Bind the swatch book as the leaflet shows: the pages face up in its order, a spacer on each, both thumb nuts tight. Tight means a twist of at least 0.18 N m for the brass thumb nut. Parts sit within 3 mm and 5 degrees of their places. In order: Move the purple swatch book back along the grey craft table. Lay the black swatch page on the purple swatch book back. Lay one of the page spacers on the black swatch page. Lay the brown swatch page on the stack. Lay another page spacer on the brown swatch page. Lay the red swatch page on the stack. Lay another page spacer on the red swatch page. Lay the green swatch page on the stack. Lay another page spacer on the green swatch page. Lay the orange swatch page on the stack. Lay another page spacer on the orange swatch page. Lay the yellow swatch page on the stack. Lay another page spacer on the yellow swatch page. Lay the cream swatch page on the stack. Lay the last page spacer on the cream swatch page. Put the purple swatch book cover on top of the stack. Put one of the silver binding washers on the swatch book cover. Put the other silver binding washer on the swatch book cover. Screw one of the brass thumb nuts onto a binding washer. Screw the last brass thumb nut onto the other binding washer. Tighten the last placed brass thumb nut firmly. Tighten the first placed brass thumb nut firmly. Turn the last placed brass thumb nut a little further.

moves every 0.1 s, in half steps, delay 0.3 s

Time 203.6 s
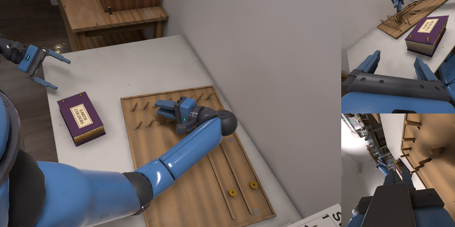C554 R514662376423543548529590466024e496640299 L422668409591537480462549422094e365651341

R592514486476512472500
R584514479474510472500
R579512475474510472500
R573512473474510472500
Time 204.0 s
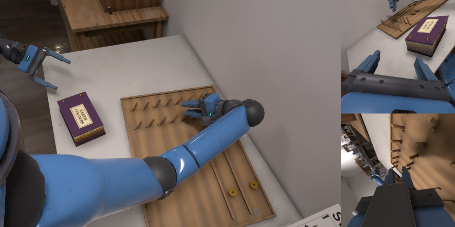C554 R536664376438564545541576449024e507632304 L422668409591537480462549422094e365651341

R569512471474510472500
R567512473476510472500
R564512474476510472500
R561512473476510472500
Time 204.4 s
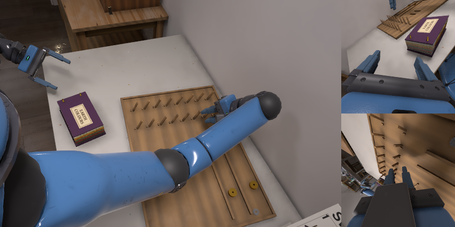C554 R553667370456583534551554433024e512627306 L422668409591537480462549422094e365651341

R554510474476508472500
R548510477474508472500
R541510479474508472500
R534508482476508472500
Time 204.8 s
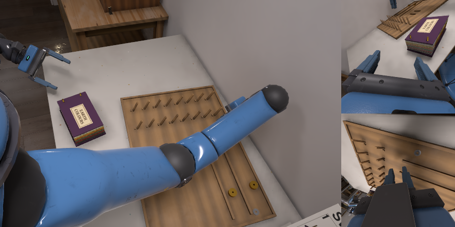C554 R566669364477595520554530421024e514624308 L422668409591537480462549422094e365651341

R526514488481508476500
R513522492486504485500
R506520496
R501510498499500497500
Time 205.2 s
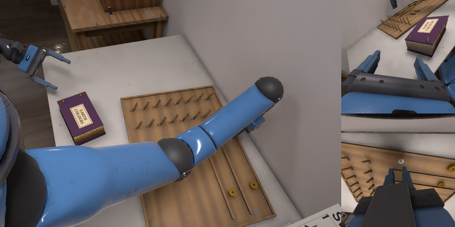C554 R574671360495600505553507415024e513623310 L422668409591537480462549422094e365651341

hold
hold
hold
hold
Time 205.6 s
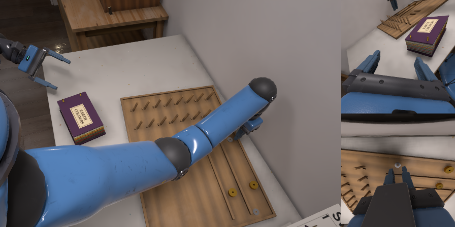C554 R575675359500600500552500415024e512624311 L422668409591537480462549422094e365651341

R499516502500500500508
R499532502
R500536500
R500532500
R498528499
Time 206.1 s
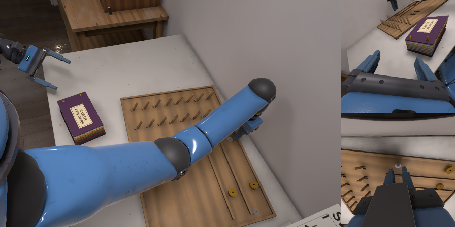C554 R575677360500600500552500415024e512624311 L422668409591537480462549422094e365651341

R498524499
R500514500
hold
hold
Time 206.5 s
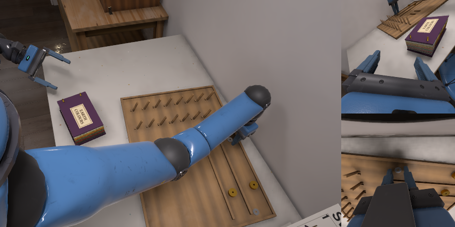C554 R575684360500600500552500415032e511625311 L422668409591537480462549422094e365651341

hold
R500502500500500500468
hold
hold
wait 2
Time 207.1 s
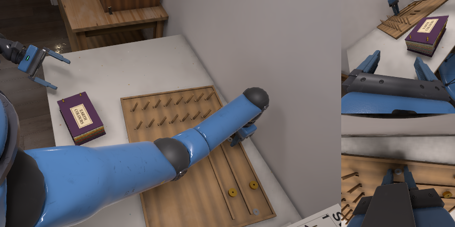C554 R575685360500600500552500415032e512624311 L422668409591537480462549422094e365651341

hold
R500488500
R500462500500498500500
R496452501501488498500
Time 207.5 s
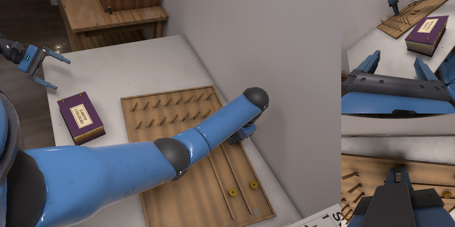C554 R575685360500600500552500415018e511624311 L422668409591537480462549422094e365651341

R490468499501474496500
R484482498501466496500
R481486500503464497500
R477488498503464497500
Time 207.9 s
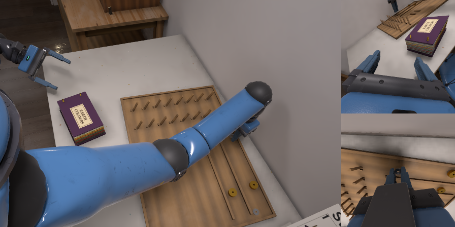C554 R574678360502600501560500420018e510626310 L422668409591537480462549422094e365651342

R471488498503464497500
R465486503504462495500
R460484505502462494500
R454484509501464496500
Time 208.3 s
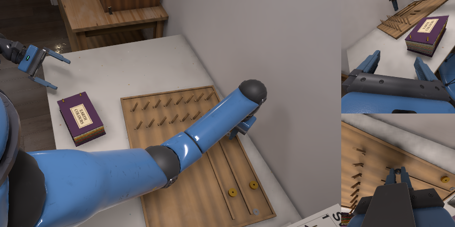C554 R569675360504600504580500440018e505631308 L422668409591537480462549422094e365651341

R450484514503464497500
R445484523503464497500
R439486536501464498500
R431486550501466498500
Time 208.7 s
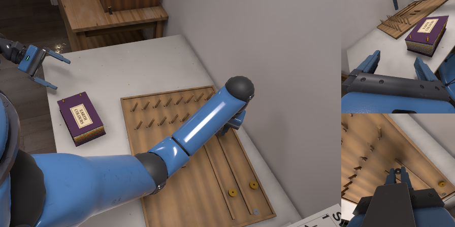C554 R560672361506600508593497462018e500635306 L422668409591537480462549422094e365651341

R426486565501468498500
R427488576501472498500
R431492582500476500500
R433498582499480502500
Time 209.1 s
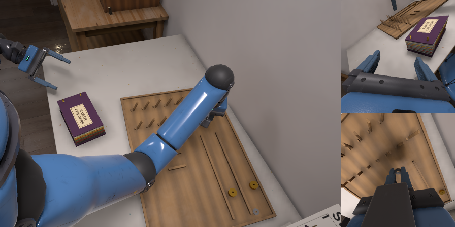C554 R546668370506599510599496489018e493638308 L422668409591537480462549422094e365651341

R433500582499484502500
R428502578500486500500
R422504572500488500500
R415506561500488500500
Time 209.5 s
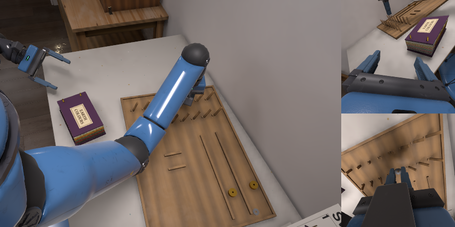C554 R530667389504599510600496506018e489635317 L422668409591537480462549422094e365651341

R407510548502488501500
R415512531503488499500
R433510515503492499500
R458504506502494501500
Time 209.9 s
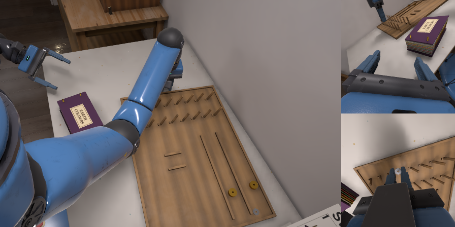C554 R509669405503599510598495517018e480631326 L422668409591537480462549422094e365651341

R482502502
R496500499
hold
hold
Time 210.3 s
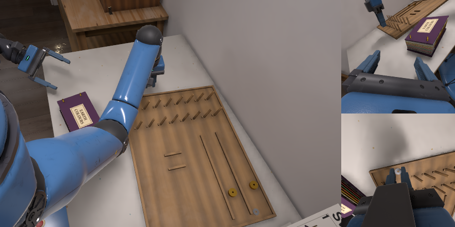C554 R499671407503599512597495522018e475632326 L422668409591537480462549422094e365651341

R500496500 L500496500
R500484500e500486500 L500484500e500486500
R500468500e500470500 L500470500e500470500
R500456500e500460500 L501458498e500460500
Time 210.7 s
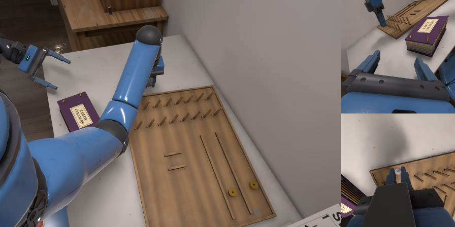C554 R499671407503599511597495522018e475632326 L422668409591537480462549422094e365651341

R501448498e501458503 L499448497e500460500
R501452498e502460501 L499452497e500460500
R500458500e500460500 L500458500e500460500
R500462500e500460500 L500462500e500460500
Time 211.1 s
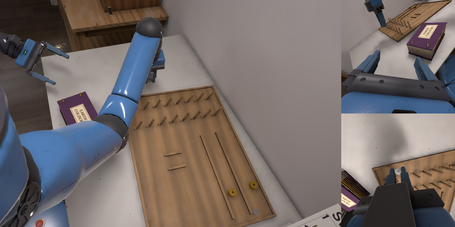C554 R499661407503599512597495522018e475624326 L422658409591537480462549422094e365643342

R500462500e500460500 L500460500e500460500
R500462500e500460500 L500462500e500460500
R500460500e500460500 L500460500e500460500
R500462500e499462497 L500462500e500460500
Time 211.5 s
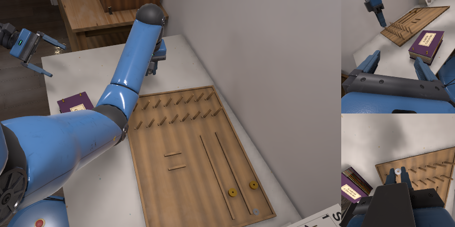C554 R499652407503599512597495522018e476615326 L422649409591537480462549422094e365634342

R499474497e499464496 L500472500e501460498
R499488497 Le501476498
hold
hold
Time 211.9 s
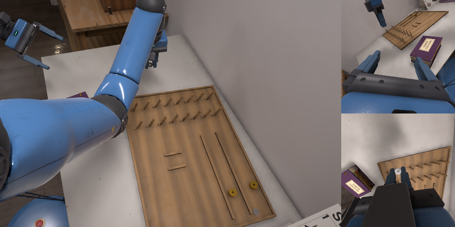C554 R499644407503599511597495522018e475607326 L422641409591537480462550422094e365625342

R501498503
hold
R496498499
R470502496500496500500 L499508497
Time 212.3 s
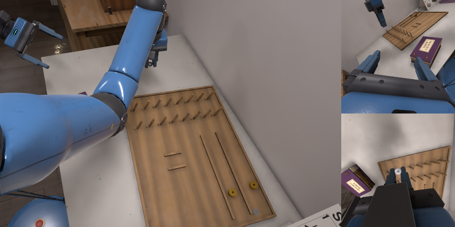C554 R499644407503599511597495522018e475606326 L422641409591537480462549422094e365625342

R440506496502492501500 L499522497
R419508490502490501500 L500536500
R406508484500488500500 L499546502
R401510480497486501500 L498550499
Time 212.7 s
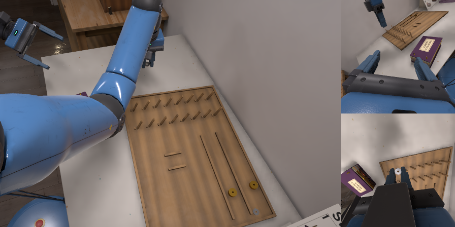C554 R493645406502599512597495525018e472608325 L422644409591537480462549422094e365625341

R402514478497486503500 L498550499
R405518475495486502500 L500550500
R406522473493486502500 L501550498
R408526472491486501500 L501544498
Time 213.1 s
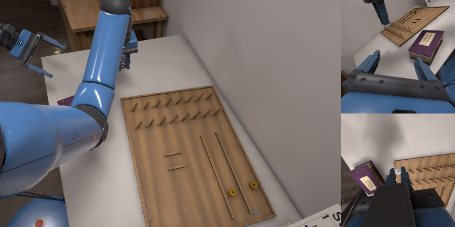C554 R471647402501599511594495534018e464612319 L422655409591537480462550422094e365625342

R409530470492486499500 L500536500
R413534469492486499500 L500528500
R423536471492486499500 L498518499
R452536479494490500500
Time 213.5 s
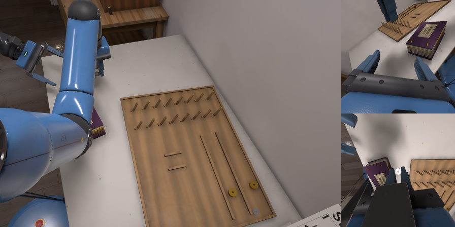C554 R450653396500600505589498545018e456615316 L422665409591537480462550422094e365624344

R481534489496494501500 L500500500
R495522496 L502500501500498500500
hold
hold
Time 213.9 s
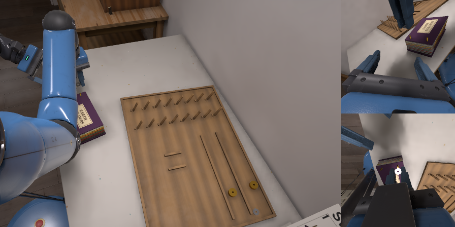C554 R439661391500600500586499552018e452616313 L422667409591537480462550422094e365624344

hold
hold
hold
hold
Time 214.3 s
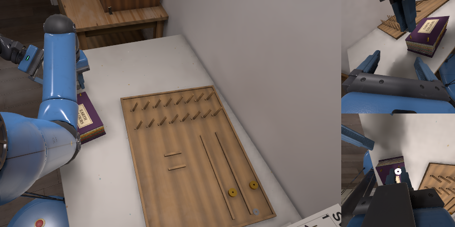C554 R439662391500600500586500552018e452616313 L422667409591537480463549421094e365624344

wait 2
R501510496
R504522495501502503500
R504524495503502503500
R504520495
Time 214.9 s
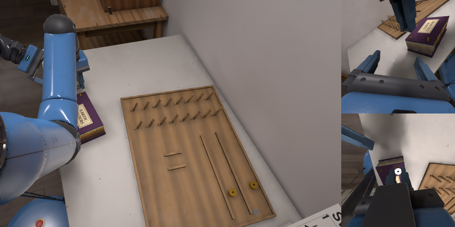C554 R439663391500600500586500552018e452616313 L422667409591537480463549421094e365624344

R503516497
R501512498
R500506500
R500504500
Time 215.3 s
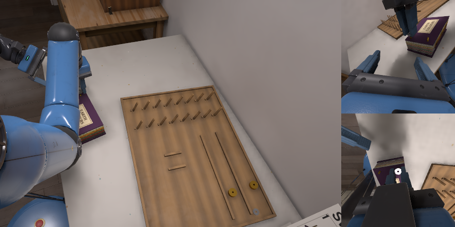C554 R440668390499600502586500551018e453617311 L422667409591537480463549421094e365624344

R500502500
hold
hold
R500508500
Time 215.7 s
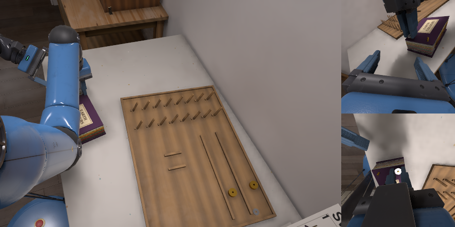C554 R440669390499600502586500551018e453617310 L422667409591537480463549421094e365624344

R500516500
R502512501
R501506503
R499502502
R496502501
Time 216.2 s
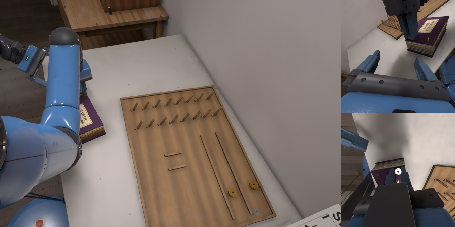C554 R440672390499600501586500551018e453617310 L422667409591537480463549421094e365624344

R496502499 L500500500
R497502497
R499502496
R503502497
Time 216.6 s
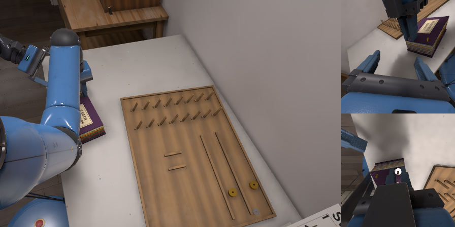C554 R440672390499600502586500551018e453617311 L422667409591537480463550421094e365624344

R503502499
R500502500
hold
hold
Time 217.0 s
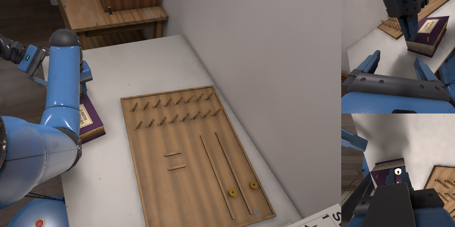C554 R440672390499600502586500551018e453617310 L422667409591537480463549421094e365624344

R497500501500500500514
R498500499500500500510
R500502500
hold
hold
